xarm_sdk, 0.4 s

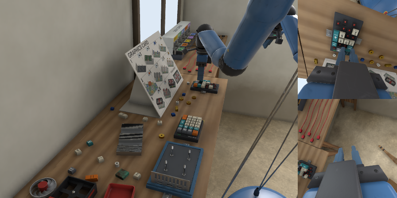R 411 -399 191, 50 -27 -82, -48 -88 0, 28. L 515 -45 70, -1 0 -100, -60 80 1, 17. Base. Camera -238 895 564, 69 -56 -47, -63 -78 0
right.set_servo_cartesian([411.4, -398.5, 191.1, 180.0, -34.4, -28.5])
right.set_gripper_position(249)
left.set_servo_cartesian([515.1, -45.4, 70.0, 179.6, -0.2, -143.0])
left.set_gripper_position(155)
base.move(0.0, 0.0, 0.0)

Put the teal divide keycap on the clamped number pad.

right.set_servo_cartesian([411.3, -397.9, 191.4, 180.0, -34.5, -28.5])
left.set_servo_cartesian([519.8, -54.3, 58.2, 180.1, 0.0, -148.0])
left.set_gripper_position(111)
base.move(-0.2, 0.1, 0.0)
